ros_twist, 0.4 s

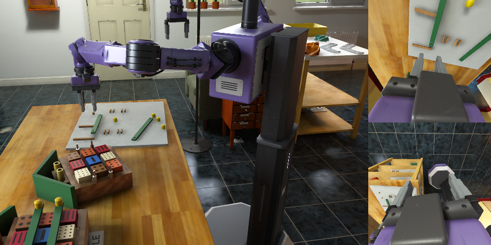R 529 -245 278, 0 0 -100, -62 -79 0, 94. L 477 450 129, -5 5 -100, -77 -64 0, 32. Base. Camera -406 1239 596, 47 -78 -42, -86 -52 0

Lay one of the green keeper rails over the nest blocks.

right_twist: {linear: {x: 0.000, y: 0.000, z: 0.000}, angular: {x: 0.00, y: 0.00, z: 0.00}}
right_gripper: {position: 0.094}
left_twist: {linear: {x: 0.052, y: -0.084, z: -0.028}, angular: {x: 0.01, y: 0.02, z: -0.09}}
left_gripper: {position: 0.032}
cmd_vel: {linear: {x: 0.000, y: 0.000}, angular: {z: 0.000}}
